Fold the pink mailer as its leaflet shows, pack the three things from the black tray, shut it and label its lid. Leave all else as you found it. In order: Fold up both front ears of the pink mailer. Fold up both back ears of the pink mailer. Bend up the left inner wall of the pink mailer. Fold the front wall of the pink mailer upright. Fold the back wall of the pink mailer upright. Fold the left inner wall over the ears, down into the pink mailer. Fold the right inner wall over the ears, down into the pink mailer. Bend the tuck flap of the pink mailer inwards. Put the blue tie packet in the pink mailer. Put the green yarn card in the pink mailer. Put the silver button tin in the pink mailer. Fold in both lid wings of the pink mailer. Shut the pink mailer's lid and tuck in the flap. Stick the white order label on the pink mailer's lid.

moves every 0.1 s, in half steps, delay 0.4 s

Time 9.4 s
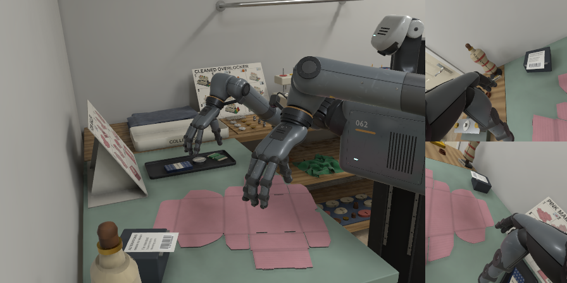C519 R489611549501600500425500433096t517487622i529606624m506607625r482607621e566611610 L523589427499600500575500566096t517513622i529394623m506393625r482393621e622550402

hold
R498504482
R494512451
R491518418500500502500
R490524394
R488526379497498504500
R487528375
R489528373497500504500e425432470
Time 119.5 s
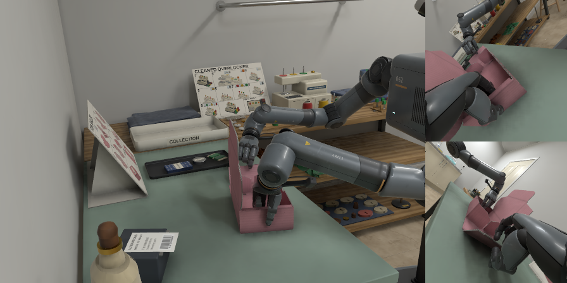C519 R524638556477583448483445418005t518531608i525560609m506544575r487540566e619614628 L529636473490599497502497400003t518464622i524444622m506445621r486457556e617599436

R499498496504500499500t500504500
R499472480527502494500t500500499i500499499
R499446462548506486500t501504498i500496497m500500499r500500499
R499436447552508485500t501507496i500493495m500500497r500500497
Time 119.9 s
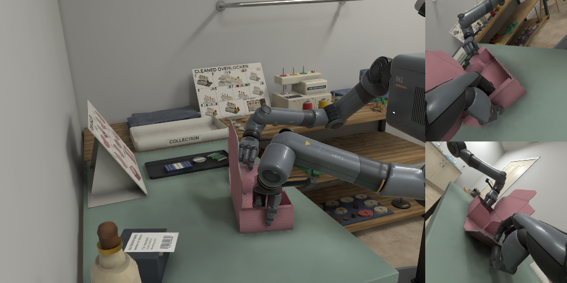C519 R524638555477583449483445418000t518533608i525554609m506544575r487540566e619614627 L529636473490599497502497400003t518464622i524444622m506445621r486457556e616599436

R500442439548508488500t501509496i499492495
R499448431546506490500m500500497r500500497
R498454421544506490500t501509496i499492495m500500497r500500497
R500466411540506489500m500500497r500500497
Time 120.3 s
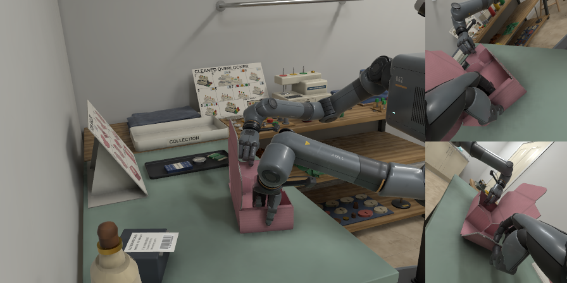C519 R524631550482594470479467408000t518535607i524551609m506544574r487540566e613608630 L528636473490599497502497400003t518464622i524444622m506445621r486457556e616599436

R503480406534506488500m500500497r500500497
R503496404527504492500i499490492m500500497r500500497
R502508409521502493500
R502510442513500496500t504509497m500500497r500501498 L500514498500500500500
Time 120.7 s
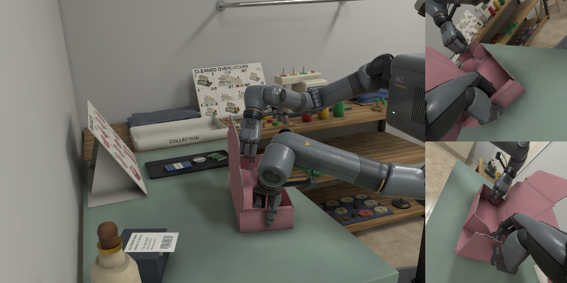C519 R525621537490599505473502404000t516535607i524551610m506544570r487540562e596596621 L528636473490599497503497400003t519465622i524445622m506445621r486457557e617599436

R501506476
Lt504476490i499510496m500508495
Rm500501498r500501499
R498504500t503507498i499492495
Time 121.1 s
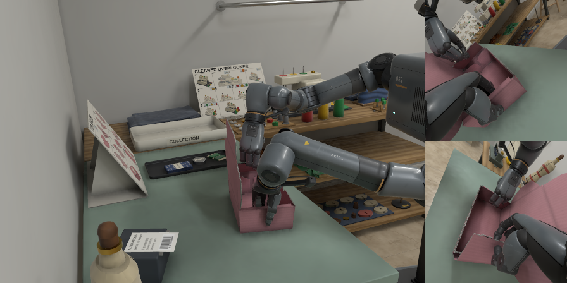C519 R526620521496597523472521406000t515535606i524551610m506544567r487540559e584588601 L528636474490599497502497400003t519464622i524444622m506445621r486457557e616599436

R497492506t501502499i500497498m500500501
R498476516t500499500i500501500r500499501
R501452524m500499501
R504436527t500498500i500503500
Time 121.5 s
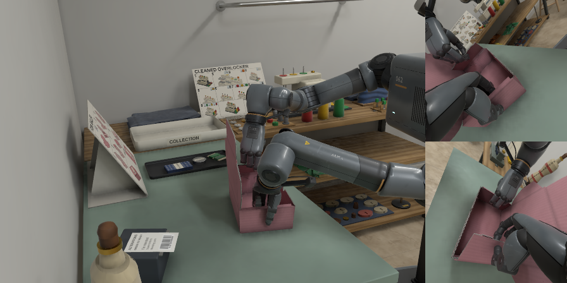C519 R526620518496597526472524407000t515535606i524551610m506545564r487542557e583587598 L528636473489599497502497400003t519464622i524444622m506445621r486457557e616599436

R504454519t500497500i500503500
Rt501492502i501511500m500500504r500500504
R498502500500502498500t502488501i502515499m500500506r500499506
Rt502486501i502517499m500500506r500499506
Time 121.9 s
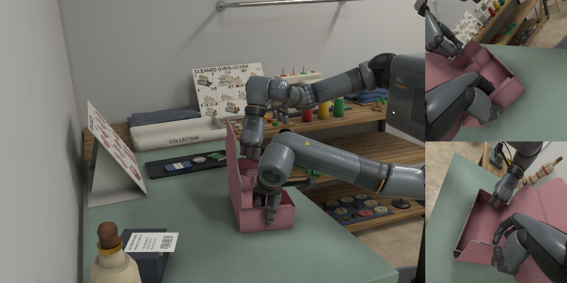C519 R526612522496597525472523407000t515534607i524552610m506544565r487541558e583586601 L528636473489599497502497400003t519464622i524444622m506444621r486457557e617599436

Rt501490501i501512500m500500505r500500505
hold
Rt500497503i500505504m500500505
Rt500491510i501513512m500501519
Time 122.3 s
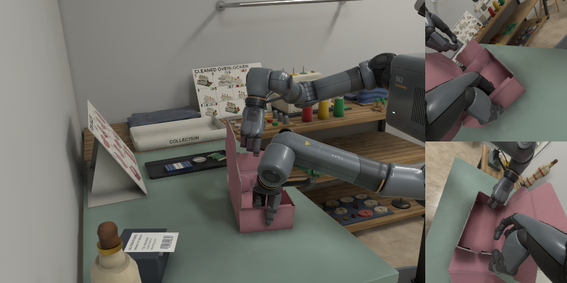C519 R527608523497597525472523407010t516527608i525562609m506544569r487540561e582584603 L528636473489599497502497400003t519464622i524444622m506444621r486457557e617599436

Rt500480514i502524515m500520541
Rt500474510i502525509m500550545
Rt501481503i501514502m500559529
Ri501507498m500537509 Lt503477491
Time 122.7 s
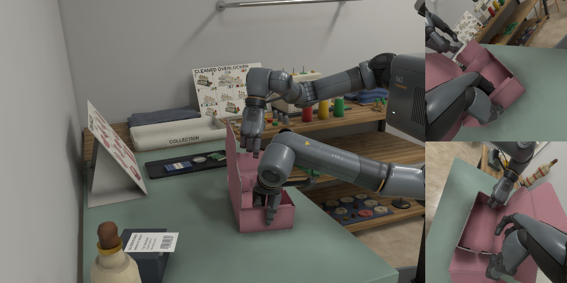C519 R527608523497597525472523407027t517516610i527576612m506543576r487540566e582584603 L528636473489599497502497400003t519464622i524444622m506444621r486457557e617599436

Rt500496499m500520500
hold
Rt500508501i500499500m500498499
R502498512494500503500t500514502i499495500m500489500
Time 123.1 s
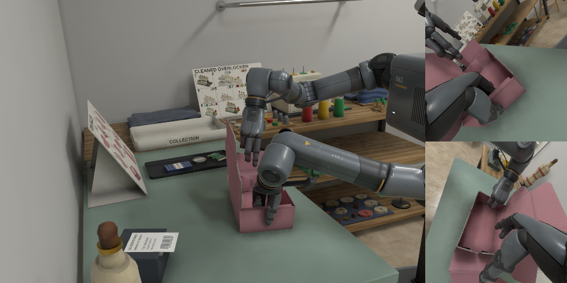C519 R527608523497597525472523407087t517491623i529603624m506587625r487540566e582584603 L528636473489599497502497400003t519464622i524444622m506444621r486457557e617599436

R506496529487502504500t500516501i499490500m500488500
R510494544481504506500t500513500m500488500
R511492550477504507500t500511500i500496498m500488500 L500514500
R516490559473504508500i500495499m500488500
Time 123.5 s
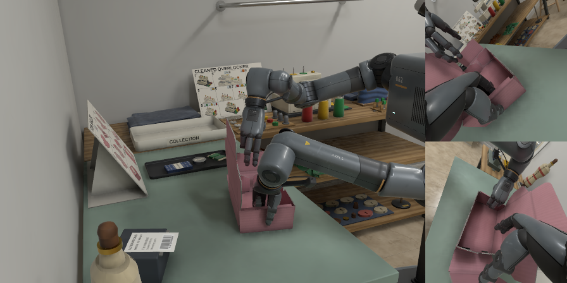C519 R527608523497597524472522407092t517493623i528600625m506602624r487540566e582584603 L528636473489599497502497400003t519464622i524444622m506444621r486457557e617599436

R518488565471504508500t500506500i499491499m500495500
R517490571469506508500t499500500i500496500
R515494571466506510500t500505500i500501500m500498500
R510504562466506510500t500499500i500498500m500498500
